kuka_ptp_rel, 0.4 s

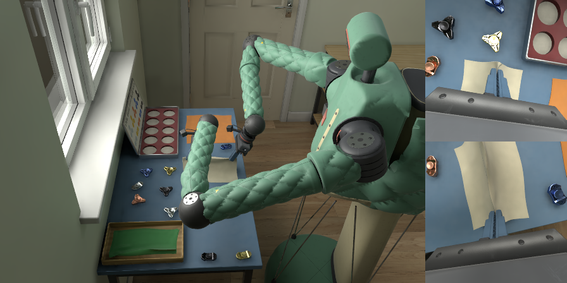R joints 83 49 -116 143 36 -78 97, 499 -136 76, 41 6 -91, 14 -99 0, 2. L joints 70 19 -91 108 45 -93 97, 696 -107 75, 41 6 -91, 14 -99 0, 2. Torso joints 640. Base. Camera 427 1175 1217, 10 -77 -63, -99 -14 2

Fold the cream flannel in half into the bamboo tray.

R: PTP_REL {A1 3.38, A2 0.25, A3 2.77, A4 0.28, A5 5.86, A6 -0.15, A7 -2.69}
R: GRIP(0.0)
L: PTP_REL {A1 2.06, A2 0.38, A3 1.94, A4 0.06, A5 2.29, A6 -1.65, A7 -0.74}
L: GRIP(0.0)
SET_torso({t1 -1.2})
